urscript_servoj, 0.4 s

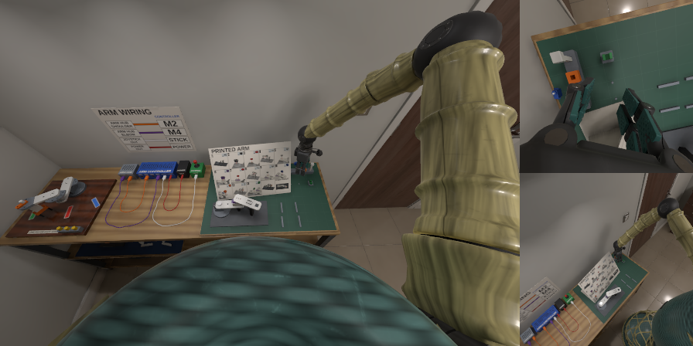R joints 113 15 22 96 -58 -37 -18, 747 -190 133, -4 -8 -100, -91 40 1, 50. Torso joints 843. Head 4 52. Camera 125 4 883, 61 4 -79, 7 -100 0
servoj([1.9801, 0.2674, 0.3804, 1.6741, -1.0178, -0.6489, -0.3099])
rq_move(141)
set_torso([0.843])
set_head([0.0666, 0.9157])

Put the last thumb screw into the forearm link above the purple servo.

servoj([1.8955, 0.3302, 0.4626, 1.5774, -1.0830, -0.6615, -0.6312])
set_head([0.0691, 0.9154])
